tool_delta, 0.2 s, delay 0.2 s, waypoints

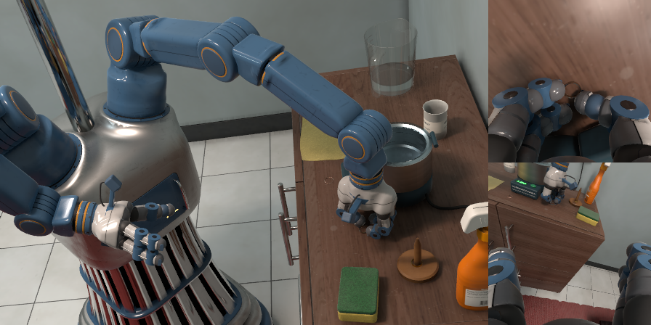R -304 812 795, 94 32 -7, 3 -27 -96, 115, tips 0 -72 116, 15 70 117, -15 70 117. L 72 926 855, -3 100 2, -88 -4 48, 5, tips 0 17 109, 15 -14 111, -15 -8 109. Camera 940, -12 65 75, 98 18 0

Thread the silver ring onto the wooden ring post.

R499501501 L500500494500500500495t500496498i500504498m500500500
